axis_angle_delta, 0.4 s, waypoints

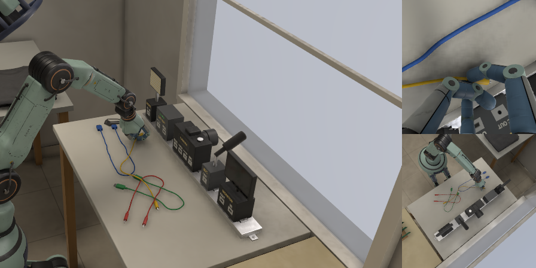R 505 265 2, 32 25 -92, 73 55 40, 14, tips 0 28 102, 8 1 128, -9 1 128. Base. Camera 25 -1316 1071, 37 77 -53, 92 -38 10

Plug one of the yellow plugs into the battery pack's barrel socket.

position: 0.0 0.0 1.1; gripper: 0.0; thumb: 0.0 0.0 0.0; index: -1.1 0.0 -0.7; middle: 1.1 -0.1 -0.7
base: 0.0 0.0 0.0
